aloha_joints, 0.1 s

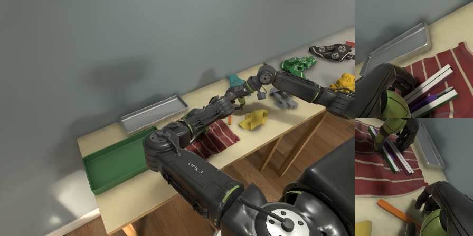R joints 46 38 -46 90 66 -65 -16, 536 -160 811, -1 0 -100, 64 77 -1, 15, tips 17 26 106, 17 68 108, 7 44 74, -10 40 66, -22 40 59. L joints 76 15 -97 89 39 -87 102, 532 30 805, 0 0 -100, -93 -37 0, 68, tips 15 -5 125, 21 -88 125, 4 -89 125, -12 -89 122, -27 -91 109. Torso joints 381. Base. Camera 53 390 1515, 59 -32 -74, -50 -87 -2
[1.320, 0.258, -1.687, 1.555, 0.688, -1.512, 1.785, 0.71, 0.015, -0.005, 0.125, 0.021, -0.088, 0.125, 0.004, -0.089, 0.125, -0.012, -0.089, 0.122, -0.027, -0.091, 0.109, 0.795, 0.665, -0.811, 1.567, 1.152, -1.131, -0.278, 0.15, 0.017, 0.026, 0.106, 0.017, 0.068, 0.108, 0.007, 0.044, 0.074, -0.010, 0.040, 0.066, -0.022, 0.040, 0.059, 0.381, 0.000, 0.000, 0.000]

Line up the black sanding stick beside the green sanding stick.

[1.307, 0.257, -1.692, 1.546, 0.675, -1.500, 1.788, 0.71, 0.015, -0.005, 0.125, 0.021, -0.088, 0.125, 0.004, -0.089, 0.125, -0.012, -0.089, 0.122, -0.027, -0.091, 0.109, 0.795, 0.665, -0.811, 1.567, 1.152, -1.131, -0.279, 0.16, 0.017, 0.027, 0.107, 0.017, 0.068, 0.108, 0.007, 0.044, 0.074, -0.009, 0.040, 0.066, -0.021, 0.040, 0.059, 0.381, 0.000, 0.000, 0.000]
